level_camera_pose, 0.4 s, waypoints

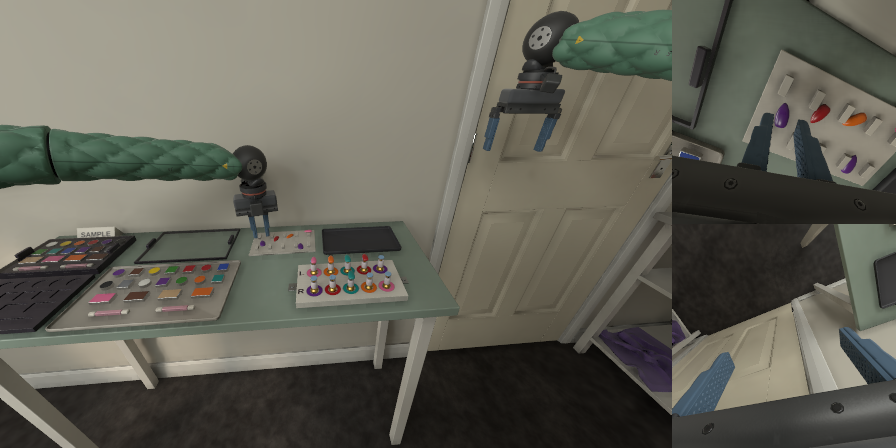R 430 135 622, 0 100 0, -100 0 7, 110. L -223 390 635, 0 100 0, 95 0 31, 23. Camera 432, 0 49 87, 100 0 0
R608534405500600500400500507110 L444597409500600500595500531023

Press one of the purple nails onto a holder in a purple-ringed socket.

R607534406500600500400500507110 L444599409500600500595500532023
